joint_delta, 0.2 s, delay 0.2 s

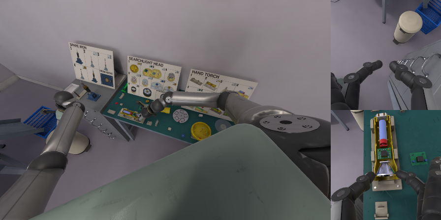R joints 44 36 -74 97 -34 -29 159, 555 -20 55, 40 48 -78, 74 -68 -3, 38, tips 0 -29 145, 23 88 141, 0 26 146, -23 92 138. L joints 41 19 -35 56 53 -94 139, 658 435 106, 4 54 -84, 100 -7 0, 12, tips 0 16 145, 23 -102 129, 0 -14 146, -23 -101 131. Torso joints 816. Base. Head -23 57. Camera 120 -27 748, 49 -21 -84, -39 -92 0

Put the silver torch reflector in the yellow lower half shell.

R494496498488508506491486t500504499i500505496m500493498r500501500 Lt500500500i500500499m500500500r500497497 B500500500
